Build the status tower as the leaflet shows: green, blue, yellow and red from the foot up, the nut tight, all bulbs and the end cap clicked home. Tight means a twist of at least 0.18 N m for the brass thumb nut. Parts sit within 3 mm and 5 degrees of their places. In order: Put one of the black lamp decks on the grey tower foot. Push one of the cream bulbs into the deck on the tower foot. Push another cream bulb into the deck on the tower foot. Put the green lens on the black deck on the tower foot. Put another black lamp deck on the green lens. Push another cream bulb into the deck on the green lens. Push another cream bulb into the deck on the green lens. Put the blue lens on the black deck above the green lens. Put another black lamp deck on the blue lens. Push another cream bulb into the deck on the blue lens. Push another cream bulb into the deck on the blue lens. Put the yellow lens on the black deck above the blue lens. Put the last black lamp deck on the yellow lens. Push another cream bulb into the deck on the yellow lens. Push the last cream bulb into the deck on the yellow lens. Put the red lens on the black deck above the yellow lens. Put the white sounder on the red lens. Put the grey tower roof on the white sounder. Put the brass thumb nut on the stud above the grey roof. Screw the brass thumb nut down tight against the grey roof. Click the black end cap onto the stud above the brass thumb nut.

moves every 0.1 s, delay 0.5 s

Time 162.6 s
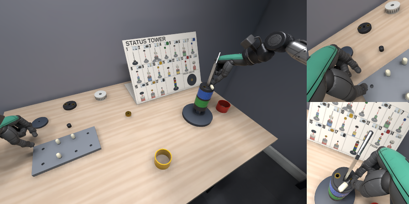C542 R565575371473596489461500592000t515541624i517553626m507544568r490541561l478540555e619539276 L407604319528596509530500405013t515473625i515434626m506456574r490460566l479461560e377543211 E484532

Rm500500497r499501497l500501498
Rt503522491i504477489
R500506501t503514494i503485493m500500501r500500501l500500501
R500505501t501499499i500500498m500500506l500500503
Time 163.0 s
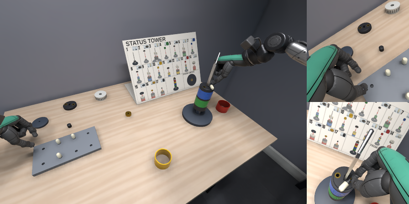C542 R565575371473596489462499592000t515543623i518551625m507544568r490542560l479540554e619539277 L407604319528596509530500405013t515473625i515434626m506456574r490460566l479461560e377543211 E484532

R500503501t500488501i498511500m499501507r500499505l500499504
R500500500t500486501i497511500m499500506
R500498500t500485502i498509501m500500505
R500497499t500488502i499505501m500499503r500500502l500500502
Rt500496501i499502500r500500502
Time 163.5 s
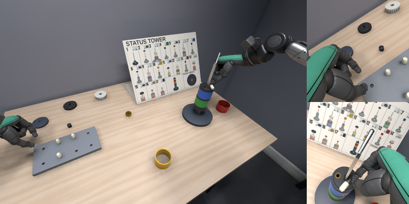C542 R565575371473596489462499592000t515544623i518552626m507544565r490542557l478541552e619539277 L407604319528596509530500405013t515473625i515434626m506456574r490460566l479461560e377543211 E484532

Rt500501500i499500500r500500502
R500499500t500503500r500500502l501500501
hold
Rt500502500r500499501
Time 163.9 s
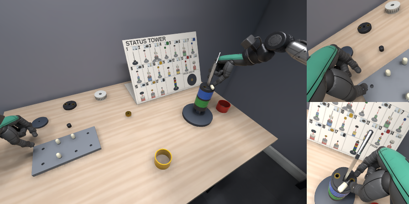C542 R565575370473596489461500592006t515532624i516562625m506544573r490541562l478540556e619539276 L407604319528596509530500405013t515473625i515434626m506456574r490460566l479461560e377543211 E484532

Rr500499501l500499501
hold
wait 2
R500499500
Rt500504500i501497500
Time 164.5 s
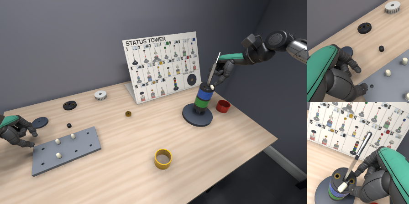C542 R565574370473596489461500592008t515530625i515563626m506543574r490540566l478539559e619539276 L407604319528596509530500405013t515473625i515434626m506456574r490460566l479461560e377543211 E484532

Rt500506500i501495500
Ri501494500
Rt499506500i500494500
Rt499505500i500494500
Rt500505500i501494500
Rt500503499
Rt501507498i501493498m500500499r500500499l501500499
Rt501509497i501491497m500500497r500500497l501500497
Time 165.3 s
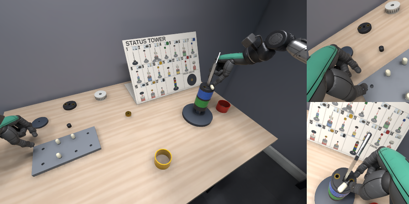C542 R565574370473596489461500592001t515535625i516559626m506543574r490540566l478539559e619539276 L407604319528596509530500405013t515473625i515434626m506456574r490460566l479461560e377543211 E484532

Rt501506498i501494498
Rm500500497r500500497
Rm500500497r500501497l500501498
Ri500496499m500500497
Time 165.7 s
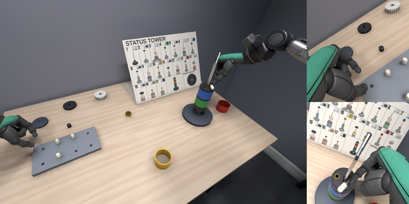C542 R565574371473596489461500592000t515540625i517553626m506543574r490540566l478539559e619539276 L407604319528596509530500405013t515473625i515434626m506456574r490460566l479461560e377543211 E484532

hold
Rt500505499
hold
hold
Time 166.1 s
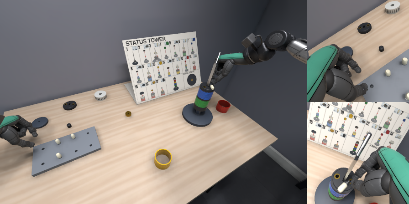C542 R565574370473596489461500592000t515541624i517552626m506544571r490540562l479539556e619539276 L407604319528596509530500405013t515473625i515434626m506456574r490460566l479461560e377543211 E484532

hold
R500501500t501504498
R500502500
R500504499
R500504499
R500504499
R500506500t501512495i502489495
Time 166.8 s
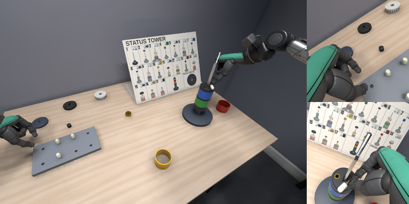C542 R565574370473596489461500592000t514541625i516552626m506544568r490541561l479540555e619539276 L407604319528596509530500405013t515473625i515434626m506456574r490460566l479461560e377543211 E484532

R500508500t502520491i504480490m500500499r500501499l500500499
R500509500t503523489i505477488m500500497r500501498l500501498
R500510500i505478489r500501497
R500511500m500500497l500501498
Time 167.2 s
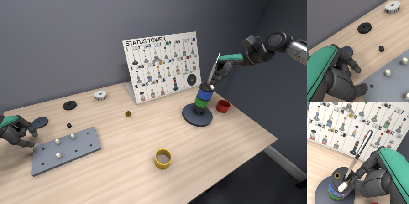C542 R565575371473596489461500592000t515541624i516552626m506544568r490541561l479540555e619539276 L407604319528596509530500405013t515473625i515434626m506456574r490460566l479461560e377543211 E484532

Ri505477489m500501498r500501497l500501498
Rt503523490m500501498
Rt503522491l500500499
R500509500t502514494i503485493m500500502r500499502l501499501
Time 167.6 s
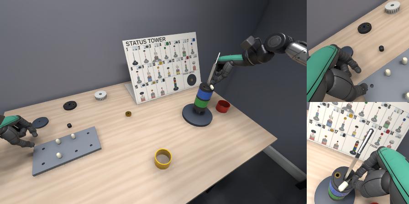C542 R565575371473596489462499592000t515543623i517551625m506544567r490542560l478541554e619539277 L407604319528596509530500405013t515473625i515434626m506456574r490460566l479461560e377543211 E484532

R500507500t501499499i500500498m500499507r500497504l500499503
R500504501t501488501i499511500m500499508r500498508l500498504
R500502500t501488501i499512500m500500505r500499507
R500499500t500488502m500500502l500499502
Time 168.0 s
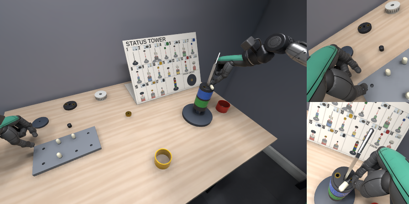C542 R566575371472596490462499592000t514543623i517551625m506544564r490543556l478542552e619539277 L407604319528596509530500405013t515473625i515434626m506456574r490460566l479461560e377543211 E484532

R499497499t500490502i499508501m500500502l501500502
R499496500t500492502i499503501m500500502r500500501
Rt500499500i499500500m500500502r500500501l501500502
Rt500502500l500500502
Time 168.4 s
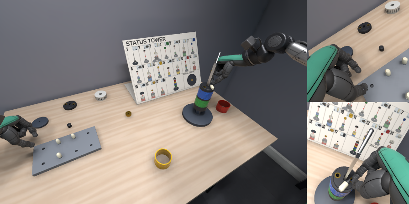C542 R566575371473596489462499592000t515541622i517553624m506544570r490540560l478541554e619539276 L407604319528596509530500405013t515473625i515434626m506456574r490460566l479461560e377543211 E484532

Rm500500501
Rl500500502
hold
hold
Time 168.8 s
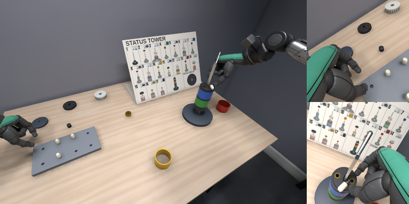C542 R565574370473596489461500592011t515528625i515565625m506544573r490540565l479540557e619539276 L407604319528596509530500405013t515473625i515434626m506456574r490460566l479461560e377543211 E484532

R501500500
hold
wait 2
R501497500
R502493500
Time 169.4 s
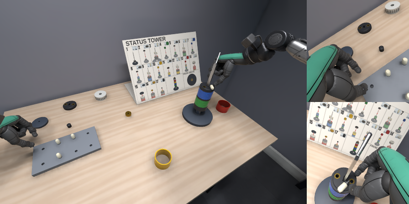C542 R565574371473596489461500592009t515530625i515564625m506544574r490540566l479540560e619539276 L407604319528596509530500405013t515473625i515434626m506456574r490460566l479461560e377543211 E484532

R504488500502499499500
R507487499504497498500t500497499i500503500
R509489497507494495500
R511493495509492494500
R513497493512489492500t500499500
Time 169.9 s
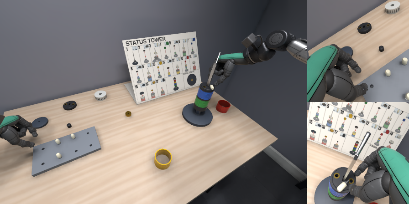C542 R566574371473596489461500592009t515530625i515564625m506544574r490540566l479540560e619539276 L407604319528596509530500405013t515473625i515434626m506456574r490460566l479461560e377543211 E484532

R514499492514488492500
R514500492514488491500
R514500492514488491500
R511502490514488491500
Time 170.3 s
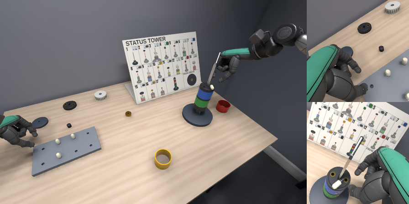C542 R569569370478597494456496590012t515528624i515566625m506544574r490540566l479540560e620537275 L407604319528596509530500405013t515473625i515434626m506456574r490460566l479461560e377543211 E484532

R508502488514487492500
R503502485514487492500
R500502484514488492500
R497503482514488491500
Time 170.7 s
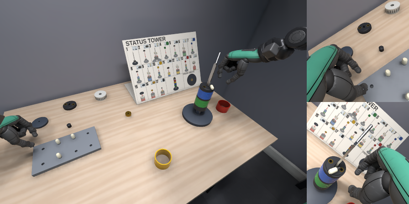C542 R575569368489599510442486580013t515527624i515566625m506544574r490540566l479540560e623533268 L407604319528596509530500405013t515473625i515434626m506456574r490460566l479461560e377543211 E484532

R496503482514488491500
R495503482513488491500e503494478
R495503483513488492500
R493502486514487492500
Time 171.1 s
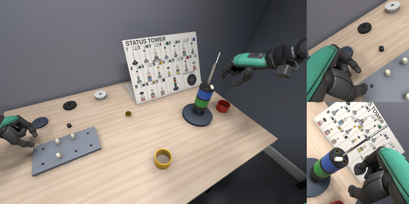C542 R578570364498596528427479565013t515527624i515566625m506544574r490540566l479540560e626526259 L407604319528596509530500405013t515473625i515434626m506456574r490460566l479461560e377543211 E484532

R491502490514487492500
R487502494514487491500
R485503497514488491500
R484502499514488491500
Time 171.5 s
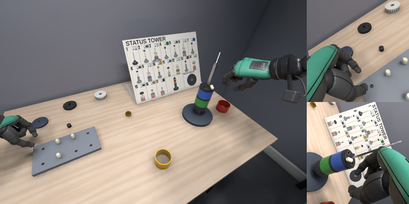C542 R576571357504589546415479548013t515527624i515566625m506544574r490540566l479540560e627521250 L407604319528596509530500405013t515473625i515434626m506456574r490460566l479461560e377543211 E484532

R484502500514488492500
R484501500513488492500
R486502499512489492500
R489501499510491494500
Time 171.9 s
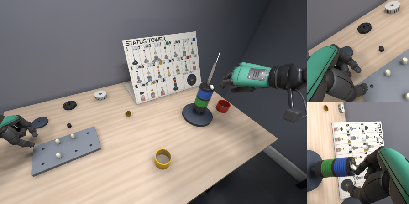C542 R572571354504577563405483528013t515527624i515566625m506544574r490540566l479540560e628522245 L407604319528596509530500405013t515473625i515434626m506456574r490460566l479461560e377543211 E484532

R493500500507494496500
R496500500
hold
hold
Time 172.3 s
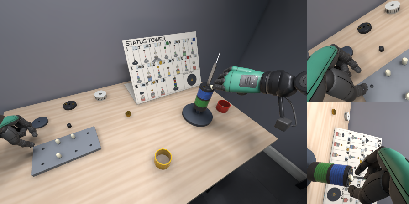C542 R566571355501564577401491509013t515527624i515566625m506544574r490540566l479540560e628524245 L407604319528596509530500405013t515473625i515434626m506456574r490460566l479461560e377543211 E484532

hold
R500501502
R500502505
R500505509
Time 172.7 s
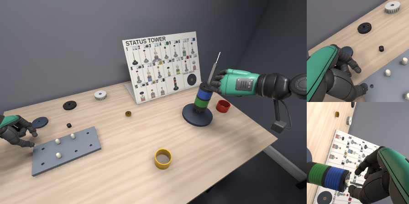C542 R563572355499557582400496501013t515527624i515566625m506544574r490540566l479540560e628526246 L407604319528596509530500405013t515473625i515434626m506456574r490460566l479461560e377543211 E484532

R500506512
R500507513
R500506512
R500505509
R500504506
R500503504
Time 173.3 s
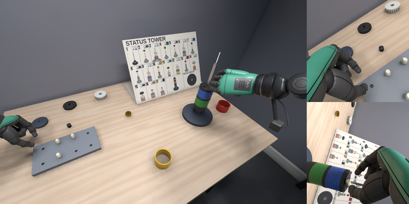C542 R563572357499557582400495501013t515527624i515566625m506544574r490540566l479540560e628527248 L407604319528596509530500405013t515473625i515434626m506456574r490460566l479461560e377543211 E484532

hold
R500500501
R500500500
hold
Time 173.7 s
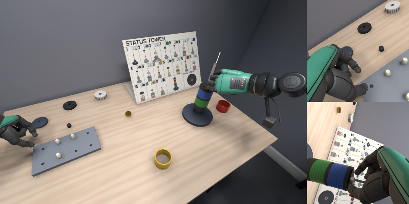C542 R563575361499558582400495501013t515527624i515566625m506544574r490540566l479540560e628529252 L407604319528596509530500405013t515473625i515434626m506456574r490460566l479461560e377543211 E484532

hold
Rt500504500i500496500
hold
Rt500504500i500496500
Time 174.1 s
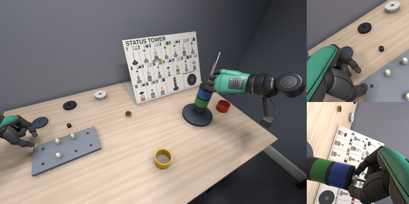C542 R563576363499557582400495501013t515527624i515566625m506544574r490540566l479540560e627529254 L407604319528596509530500405013t515473625i515434626m506456574r490460566l479461560e377543211 E484532

R500500500t500503500i500495500
Rt500503500
Rt500503500i501495500
Rt500503500i501494500
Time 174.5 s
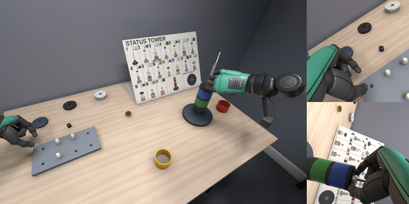C542 R563576363499557582400495501011t515529624i515565625m506544574r490540566l479540560e627529254 L407604319528596509530500405013t515473625i515434626m506456574r490460566l479461560e377543211 E484532

Rt500503500i501494500
Rt500504500i501493499
Rt500503499i501495498
Rt501507498i502491497m500500497r500500497l500500498
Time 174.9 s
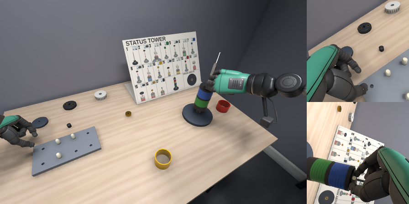C542 R563576363499557582400495501004t515533624i515561626m506544574r490540566l479540560e627529254 L407604319528596509530500405013t515473625i515434626m506456574r490460566l479461560e377543211 E484532

hold
Rt501508498m500500497l501500497
Ri501491497m500500497r500500497
Rm500500497l501501498
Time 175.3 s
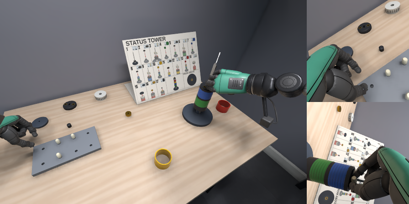C542 R563576363499557582400495501002t515534625i516558626m506544574r490540566l479540560e627529254 L407604319528596509530500405013t515473625i515434626m506456574r490460566l479461560e377543211 E484532

Rm500500497r500500497l500500498
hold
Rm500500497r500501497l500500498
hold
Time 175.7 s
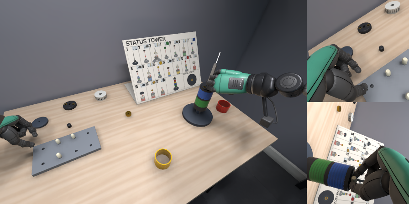C542 R563576363499557582400495501001t515535624i516557626m506544571r490540563l479540557e627529254 L407604319528596509530500405013t515473625i515434626m506456574r490460566l479461560e377543211 E484532

hold
Rm500500498r499501499l500501498
R500500500
R500498499
R500497499
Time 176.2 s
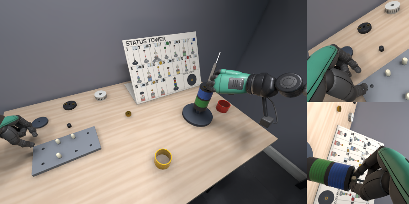C542 R563576363499557582400495501001t515535624i516557626m506544568r491540560l479540555e627529254 L407604319528596509530500405013t515473625i515434626m506456574r490460566l479461560e377543211 E484532

R500495499t500505498i501494498
R500495500t500504499i501495499m500500502r500500501l500500501
R500496500t500505499r500500502l500499502
R500498500m500500502
Rm500500502
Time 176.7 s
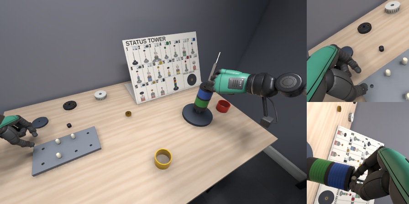C542 R563576362499557582400495501001t515535624i516557626m506544565r490542558l478541552e627529254 L407604319528596509530500405013t515473625i515434626m506456574r490460566l479461560e377543211 E484532

hold
hold
R501498498
R501496496
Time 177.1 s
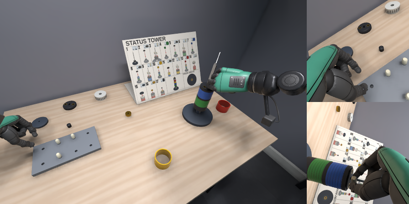C542 R563574362499557582400495502002t515534624i516557626m506544566r490542559l478541553e628529253 L407604319528596509530500405013t515473625i515434626m506456574r490460566l479461560e377543211 E484532

R502494494
R503493493499500501500
R505493494496502503500
R505493496493505505500
R506494499489507507500
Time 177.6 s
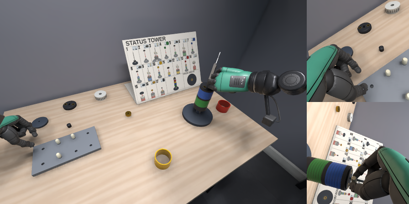C542 R563574362499557582400495502001t515534625i516557626m506544568r490542560l478540554e628529253 L407604319528596509530500405013t515473625i515434626m506456574r490460566l479461560e377543211 E484532

R506495502486508509500
R507495504485509510500
R507496504485510510500
R507496504485510510500
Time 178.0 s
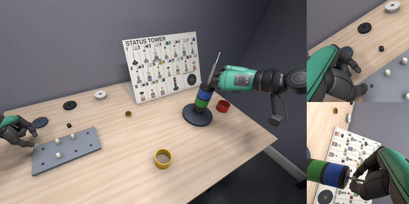C542 R564571359498560580400493503001t515534625i516557626m506544568r490542560l478540554e628528250 L407604319528596509530500405013t515473625i515434626m506456574r490460566l479461560e377543211 E484532

R507495504485510510500
R507495504485510510500
R507496504485510510500
R507496504485510510500t501505498r500500501l501500501
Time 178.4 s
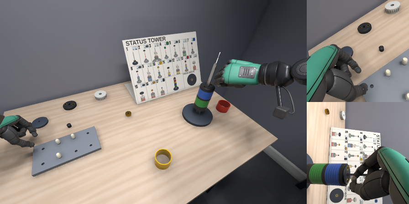C542 R567570360499574568403482517001t515535625i516557626m506544568r490542560l478540554e628526251 L407604319528596509530500405013t515473625i515434626m506456574r490460566l479461560e377543211 E484532

R507496504485510510500
R507496504485510510500
R507497505485509510500
R506497506485509510500
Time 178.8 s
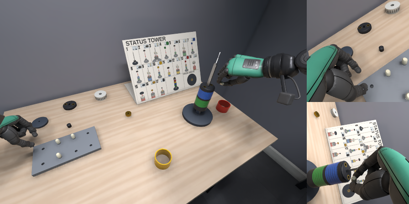C542 R569569360496586551410475535001t515535625i516557626m506544568r490542560l478540554e627527253 L407604319528596509530500405013t515473625i515434626m506456574r490460566l479461560e377543211 E484532

R505498507485510510500
R503500509485510510500
R502500510485510510500
R501501511485510510500
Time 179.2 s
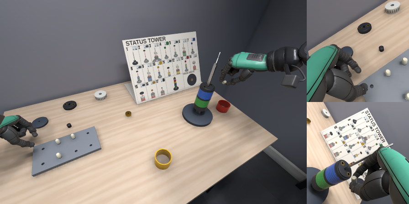C542 R572567361488594533420471552001t516535624i516557626m506544568r490542561l479540555e627527256 L407604319528596509530500405013t515473625i515434626m506456574r490460566l479461560e377543211 E484532

R501501511485510509500
R501501511485509509500
R501501511485509510500
R501502511485510510500
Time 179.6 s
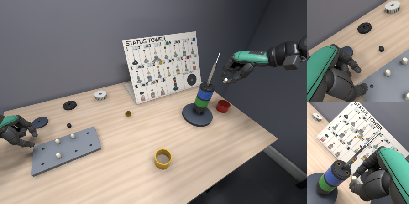C542 R573567364478596515432473568001t516535624i516557626m506544568r490542561l479540555e626530261 L407604319528596509530500405013t515473625i515434626m506456574r490460566l479461560e377543211 E484532

R501502511486510510500
R501501510486510509500
R501501509487509509500
R500501507490507507500
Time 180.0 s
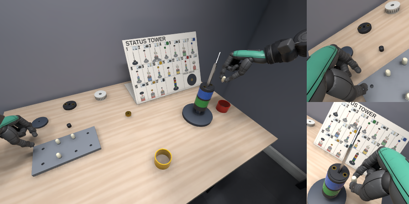C542 R573568368466594499445481581001t516535624i516557626m506544568r490542561l479540555e623533268 L407604319528596509530500405013t515473625i515434626m506456574r490460566l479461560e377543211 E484532

R500501504493504505500
R500500502
hold
hold
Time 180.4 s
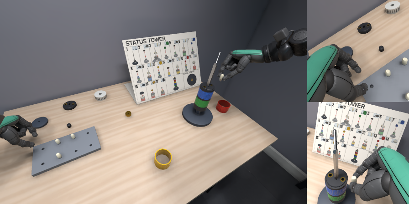C542 R573568371452586486459492591001t516535624i516557626m506544568r490542561l479540555e620536274 L407604319528596509530500405013t515473625i515434626m506456574r490460566l479461560e377543211 E484532

hold
R497501498
R493502497
R488503496
